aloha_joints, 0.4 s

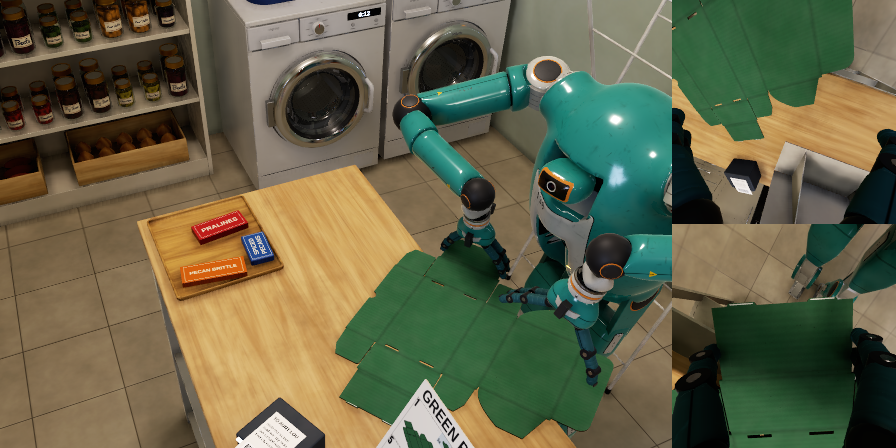R joints 80 39 -78 118 86 -91 -28, 290 -72 859, -18 -11 -98, -55 84 0, 126, tips 0 -78 143, 12 78 144, -12 80 143. L joints 123 96 -110 115 112 -67 -40, 424 323 1052, 16 -18 -97, -22 95 -21, 126, tips 0 102 126, 12 -102 129, -12 -102 129. Torso joints 478. Base. Camera 1112 927 2044, -32 -69 -65, -91 41 0
[2.143, 1.679, -1.915, 2.001, 1.948, -1.177, -0.701, 1.00, 0.000, 0.102, 0.126, 0.012, -0.102, 0.129, -0.012, -0.102, 0.129, 1.397, 0.687, -1.356, 2.065, 1.496, -1.589, -0.488, 1.00, 0.000, -0.078, 0.143, 0.012, 0.078, 0.144, -0.012, 0.080, 0.143, 0.478, 0.000, 0.000, 0.000]

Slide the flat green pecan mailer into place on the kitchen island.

[2.142, 1.679, -1.915, 2.001, 1.948, -1.177, -0.701, 1.00, 0.000, 0.102, 0.126, 0.012, -0.102, 0.128, -0.012, -0.103, 0.129, 1.415, 0.695, -1.338, 2.077, 1.524, -1.604, -0.479, 1.00, 0.000, -0.061, 0.149, 0.012, 0.066, 0.148, -0.012, 0.066, 0.148, 0.478, 0.000, 0.000, 0.000]
